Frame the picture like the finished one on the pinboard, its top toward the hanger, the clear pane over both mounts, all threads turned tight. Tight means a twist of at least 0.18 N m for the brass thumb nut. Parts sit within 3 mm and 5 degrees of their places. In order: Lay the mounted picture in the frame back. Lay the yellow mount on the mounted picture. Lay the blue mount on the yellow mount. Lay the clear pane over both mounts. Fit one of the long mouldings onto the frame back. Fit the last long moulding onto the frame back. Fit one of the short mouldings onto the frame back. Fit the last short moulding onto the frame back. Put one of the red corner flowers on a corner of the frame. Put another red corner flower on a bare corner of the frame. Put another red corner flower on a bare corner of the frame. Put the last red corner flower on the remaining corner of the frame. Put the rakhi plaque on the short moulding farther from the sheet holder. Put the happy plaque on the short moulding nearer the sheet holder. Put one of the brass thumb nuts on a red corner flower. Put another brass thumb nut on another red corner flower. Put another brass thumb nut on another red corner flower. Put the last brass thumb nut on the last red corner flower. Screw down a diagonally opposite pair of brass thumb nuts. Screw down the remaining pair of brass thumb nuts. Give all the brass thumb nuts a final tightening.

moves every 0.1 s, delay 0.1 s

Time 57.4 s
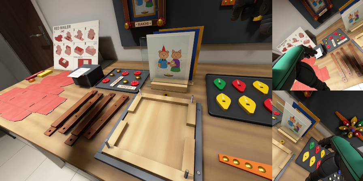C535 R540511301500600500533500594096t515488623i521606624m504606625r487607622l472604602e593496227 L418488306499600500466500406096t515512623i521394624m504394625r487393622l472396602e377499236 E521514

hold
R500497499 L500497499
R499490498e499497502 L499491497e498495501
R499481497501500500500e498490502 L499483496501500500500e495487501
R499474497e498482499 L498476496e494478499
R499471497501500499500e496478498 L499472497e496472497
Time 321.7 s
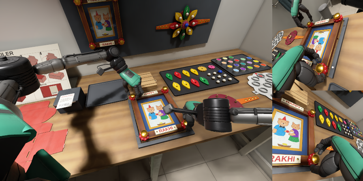C542 R539607311501600500513500599036t515521625i524572625m506572625r490540565l478539557e596519241 L484606354499600500410499544036t515479624i524428626m506428625r490461563l478461559e406542311 E530535

R500499500500459501500 L500499500501459498500r500499501
R500499501500466501500 L500500500501466499500r500499501
R500498503501471500500l500500501e493487502 L500500500500471500500r500499501
R500498503501476500500e508515497 L500500500500475500500
R500500501500474500500e523546491 L500499500500474499500r500500501
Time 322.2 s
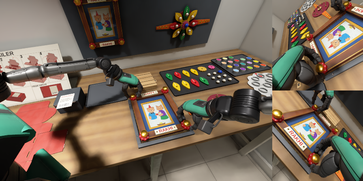C542 R538607311501600500446500584035t515522624i523572625m506572625r490540566l479539559e596511237 L484606354499600500403499474035t515478624i524428626m506428625r490460565l479461560e395540301 E530535

R501501499499469500500l500500501e524562490 L501499500501469500500
R502501498500464500500 L501500499500465500500
R501499499500460500500 L500499500500460500500
R499500499500456500500 L498500501500456500500
R498500500500450500500e481523525 L499500501501450500500e515500515
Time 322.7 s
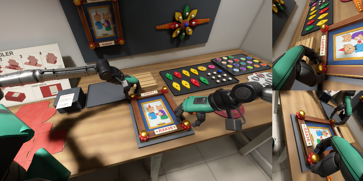C542 R538606311501600500410500544035t515522624i523572625m506572625r490540566l478539560e603534235 L483606354499600500431499428035t515478624i524428626m506428625r490460566l479461560e392539299 E530535

R500500500500444500500 L500500501501444500500
R500500500500440500500e462510539 L501499501501440500500
R500500499500439499500 L500499500500439500500
R500500499500440499500 L500499500500440501500
R500500499500442498500e453496533 L499500499499441501500
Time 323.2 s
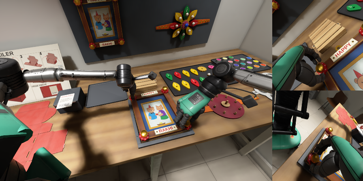C542 R538607311499600501412500453035t515522624i523572625m506572625r490540566l478539560e589542250 L483606355501600501518501402035t515478624i524428626m506428625r490460566l479461560e405541310 E530535

R500500500500446498500 L500500499499446501500e544508520
R501499501500453498500 L500500499499453501500
R501499500500469498500 L500500499499469501500
R502500500501486498500 L500500498499486501500
L500499499500497501500
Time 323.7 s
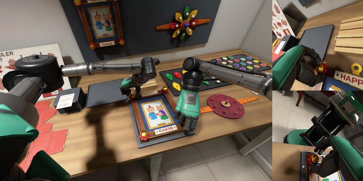C542 R538607311499600500475500403035t515522624i523572625m506572625r490540566l478539560e571541262 L483606355500600501585500447035t515478624i524428626m506428625r490460566l479461560e424545318 E530535

hold
R500499500500500499500
hold
hold
R499499499500501500500t500504500i500496500m500496500 L500500500500501500500t500495500i500506500m500504500
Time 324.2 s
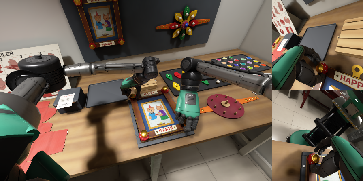C542 R538607311500600501478501403035t515522624i523572625m506572625r490540566l478539560e570541262 L483606354500600501586501450035t515478624i524428626m506428625r490460566l479461560e425545319 E530535

R499499499500502500500m500495500 L500500500500502500500
R499499499500503500500t500504500i500495500m500495500 L500499500500503500500t500495500i500506500m500505500
R500500500500503500500t500504500i500495500m500495500 L500499500500503500500t500495500i500507500m500505500
R500500500500503500500i500495500m500495500e501497500 L500499500500503500500t500495500i500506500m500505500
R500500500500503500500t500504500i500495500m500495500 L500500500500503500500t500500499i500507499m500505500
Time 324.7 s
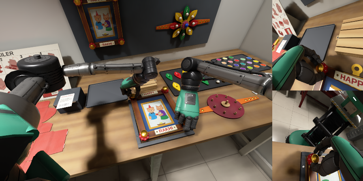C542 R538606311500600501474501403025t515526624i524566625m506566625r490540566l478539560e571541262 L483606355500600501585501447024t515473625i524435626m506434625r490460566l479461560e424545319 E530535

R500500500500503500500t500499500i500495500m500495500 L499500500500503500500t500501499i500502499m500505500
R500500500500503500500i500500499m500497500 L500500500500503500500t500492498i499505498m500502499
R500500500500503500500t501511497i499495498m500496498r500500499l500500499 L500500499500503500500t501480495i498509497m500505497r500500498l500500498
R500500500500506500500t502522493i498490496m500491495r500500497l501500497 L500499499500505500500t502470490i498513496m500509495r500500497
R500500500500518500500t503529490i498486495m499487493 L500499500500518500500t502470489i497515495m499512495l501500497
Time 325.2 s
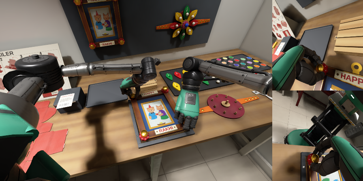C542 R538606311500600500469500405020t515527624i524563625m506562626r490540566l478539560e572540262 L483606355500600501582501443019t516472624i524439625m506438625r490460566l479461559e423545318 E530535

R500499499500533500500t503527491r500500497 L499499500500533500500m499512495r500500497e475491491
R500499499501548501500t504526491r500500497l500500498e538500479 L499499500500548499500r500500497l501499497
R499499499501556501500l500500498 L499500500500556500500r500500497
R499499500500560501500r500500497l500500498e547496465 L500500500500561500500r500500497l500500498
R499500500500561501500r500500497l501501498 L500500500500561500500r500500497l500500498
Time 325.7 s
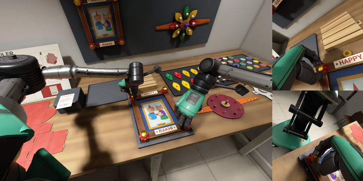C542 R538607311501600501415501447017t513529624i524562625m506561625r490540561l479539555e589541251 L483606355500600500526500403017t516471624i523439626m506438625r491460560l479460555e406541310 E530535

R500499500500559501500e539488462 L499499500500559499500
R500499500501556501500t505526490r500501498l500501498 L499500500500556499500
R499499500501551501500e522476472 L499500500500552499500t501472489r499499498l500499498
R499499500501547501500 L500500500500547499500
R499499500501542501500t506526490i497486496m500488495r499501499l500501498e503460489 L500500500500542499500
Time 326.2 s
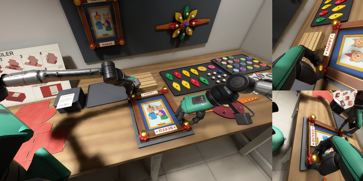C542 R538607311501600500405501531017t513529624i524562625m506561624r491541558l479541553e602534237 L483606354499600500442499418017t516470624i523439626m506438625r490460558l479460552e394539301 E530535

R498499500501535501500e492453499 L500499501500536499500r500498499l500499499
R498499501501530500500e478443508 L500499501500531499500
R499499500500526500500i498487495m500489495r500501499e471446512 L500499501501526499500
R500499500500523500500e479466508 L500499500501524499500
R500500499500521500500e498495500 L501499500500522500500t498472489m500510495r500499500
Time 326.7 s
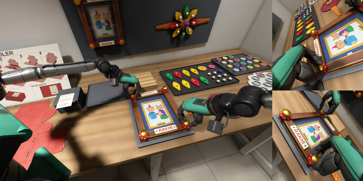C542 R538606311500600500439500579017t512528624i523561625m506560625r490542557l478542551e596511237 L483606354500600500406500465017t517471624i523439626m506439625r490458556l478459551e394539300 E530535

R500500500500524500500e514521495 L501500499500525501500
R501500500500530500500t509528490r500501499 L501499499500530501500
R501499501500534500500 L500499499500533500500
R501499501500536499500 L500499499500534499500
R501499501500535499500 L500499498500535500500t496472489i498516494e523502517
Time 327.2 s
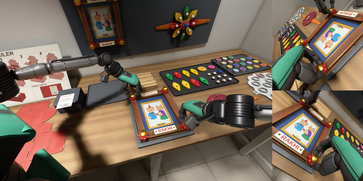C542 R538607311500600500479500598017t512529624i524561625m507561625r490543556l478542551e599517237 L483606354500600500401500510017t518471624i523438626m505439624r490457556l478459551e399541306 E530535

R501499501501535500500t511528489m498488494 L501499498500535500500
R501499501501535500500e485504519 L501499499500535500500
R501499501500535500500 L500500499500535500500t494472489
R501499501500534499500t514528490 L500500499500534501500e529500515
R500499501500532500500 L500500499500531501500t491472489i498514495
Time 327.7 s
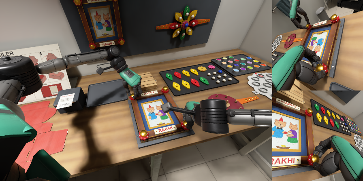C542 R538607311500600501536500593016t509529623i524561625m505560624r490543556l478542551e594521244 L484606354501600500423501563017t520471624i523439626m505439624r490457556l478459551e411542314 E530535

R500499501500530500500t517528489i497487495m501491496 L500499498500529501500
R500499500499529499500e480506518 L500499498500529501500i498516494m501508496
R500499499499522499500 L499499498500523501500
R500499499499512499500t512528489m499487494
R500499500500504500500
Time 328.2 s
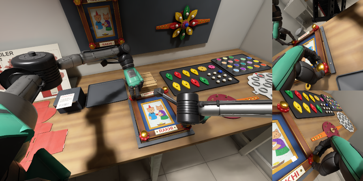C542 R538607311500600501575500566017t514529624i524560625m506562625r490543556l478542551e586524252 L484606354501600499460501592017t518471624i525438626m505440624r490457556l478459551e423543318 E530535

hold
Lt491472489m501507497
R501499499500504500500 L499499499501504501500
R501499499500514500500t509527489m501488495 L499499499501514501500
R501499499500524500500 L499499499501524501500
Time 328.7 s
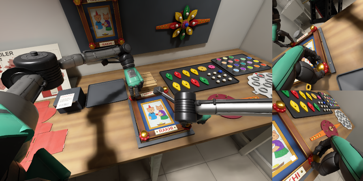C542 R538607311500600501579499562017t515529624i524561625m504561625r490543556l478542551e584525253 L484606354501600500465501594017t518471624i525437626m505440624r490457556l478459551e425543319 E530535

R501500499499530500500e482508513 L498500498500530501500i496520493m501508496
R500499499500529500500 L496500500500529501500t512479492m500508496
R499499500500519500500m500491496 L496500502501518501500t512489496i497513495
R500500500t507528490i497483494m500496499 L498501502501507501500i498508497m499510496
L498501502t507494499i498505499m499509497
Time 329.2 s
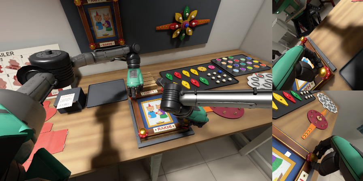C542 R538607311500600501596500528016t516529624i524563625m506556623r490543556l478542551e579529258 L484606354501600499503501600000t510451618i523450622m507442623r490457556l478459551e433543321 E530535

Lt506498501i499502500m499507498l500500501
Lt505503503i500501501m499505499r500501501
R502500500499508500500t508528489i496482493m500497499 Lt505507504i501499501m500503500r500501503l501501503
R502500500499519500500 Lm500504499r500501504l501501503
R502500500499527500500 Lt504506503i500501500r500501504l501501503
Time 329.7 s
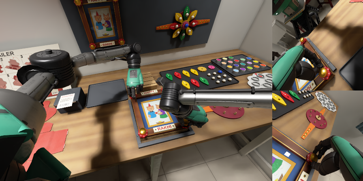C542 R538607311500600501597500524015t515529624i525563625m506556624r490543556l478542551e578529258 L484605354501600499505501600000t511451619i523450624m506442625r490458557l478459552e433543321 E530535

R502500500500530500500 Lt504505503m500505498l500501502
R501500501500524500500i496479492m500492496e489507506 Lt504502502i499502500m500505498
R501500501 Lt504501501i499503499m499506498
Rt508520492i498484494 Lt504498500i499503499m499507498
Rt500514495i500492498m500497499 Lt504496498i499504498m499507497r500500499
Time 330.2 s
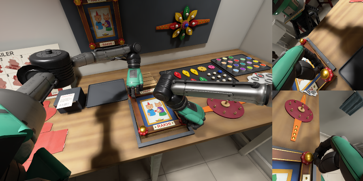C542 R538607311500600501599500485000t518544620i521553622m506549620r490543556l478542551e573533261 L484605354501600499504501600000t512454621i523451624m507444625r490459561l478460555e433543321 E530535

Ri500493498 Lt504495498l501499499
R500500500500500500500t497484505i502510502m501515505r500497510l501497509 Lt504494497i499505498m500507496
R500500500500501500500t497476506i501515502m501518505 Lt504498500i500503500m500505498r500500497l501499498
R500500500500502500500t497473505i501513501m501521504 Lt503505502i500499501m500502499l500500498
R500500500500501500500t499480502i500511500m499513501l500500502 Lr499499498l500500499
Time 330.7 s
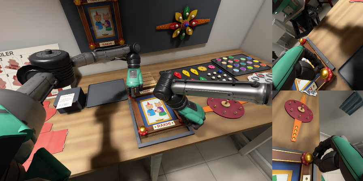C542 R538607311500600500599500484015t515533624i524564625m507562625r490540564l479539558e573533261 L483606354500600500504500600000t513454621i523452625m506445625r490459559l479459554e433543321 E530535

R500500500500496500500t500491500i500506500r500500501 Li500499500r499499501
R500500500500486500500t500498500 Lt502503501l500500501
R500499500500486500500t500501500 Lr500500502
Ll500500501
hold
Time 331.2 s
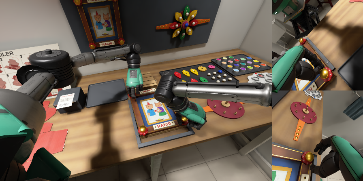C542 R538607311500600500600500496036t515521624i524572625m506572625r490540566l479539559e574532260 L483606354500600500504500600000t512455622i523451625m506445625r490458559l478460554e433543321 E530535

hold
R498500511500499500500t500505500i500496500m500496500
R496500519500498500500 Lt503502502i500501500
R496500517499497500500t500505500i500495500m500496500
R498500507500497500500t500504500i500495500m500496500
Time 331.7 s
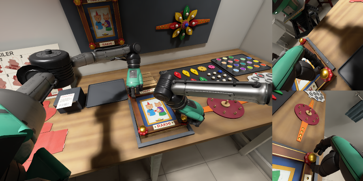C542 R538607315500600500600500499029t515525624i524569625m506569625r490540566l479539559e572533261 L483606354500600500504500600000t512455622i523451625m506445625r490458560l478460554e432543321 E530535

R500500501500497501500t500504500i500496500m500496500 Lt503502501m500503499
R501500499500497500500t500504500i500495500m500496500
R501499500500497500500t500499500i500495500m500496500
R500500500500497500500i500499500m500495500
R500500500500497500500t500503499i499499500m501500500
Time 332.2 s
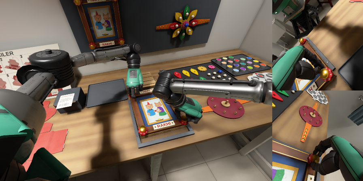C542 R537607316500600500600500504021t515526625i524562626m506563625r490540566l479539559e572533261 L483606354500600500504500600000t512455622i524451625m506445626r490458560l478460554e433543321 E530535

R499500500500495500500t501515496i499495498m500497498r500500499l500501499
R499499500500490500500t502523493i498490497m500493496r500500497l501500497
R500499500500484500500m499491496l501500497
R500499500500480500500i498490497r500500497l501500497
R500499500501479500500t500521493r500500497l500500497e512490493
